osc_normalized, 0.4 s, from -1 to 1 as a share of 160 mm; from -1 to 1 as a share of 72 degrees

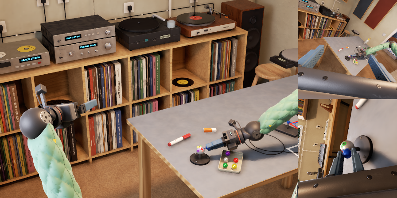R 579 -523 66, 83 44 -34, 0 -61 -79, 20. L 843 74 511, -1 -98 -20, -96 -5 29, 110. Camera 107 1154 1185, 37 -81 -45, -91 -41 -1

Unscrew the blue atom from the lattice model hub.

[-0.011, -0.004, 0.000, -0.553, -0.288, 0.226, 0.81, 0.000, -0.002, 0.000, 0.000, 0.000, 0.000, -1.00]
